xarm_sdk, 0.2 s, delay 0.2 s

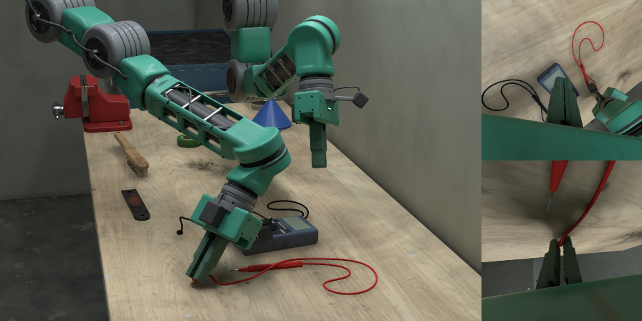R 547 -7 8, 31 -55 -78, 87 50 -1, 8. L 401 252 129, 41 -6 -91, 71 -61 36, 0. Camera 1702 -193 609, -92 21 -32, 22 97 0
right.set_servo_cartesian([547.4, -7.3, 7.9, -179.6, 39.1, 120.1])
right.set_gripper_position(64)
left.set_servo_cartesian([400.6, 252.4, 129.4, 158.3, -12.0, 54.2])
left.set_gripper_position(0)

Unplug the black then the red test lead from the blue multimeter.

right.set_servo_cartesian([547.7, -5.9, 3.5, -179.7, 39.4, 120.0])
right.set_gripper_position(1)
left.set_servo_cartesian([400.8, 252.5, 129.3, 158.3, -12.0, 54.1])
left.set_gripper_position(3)
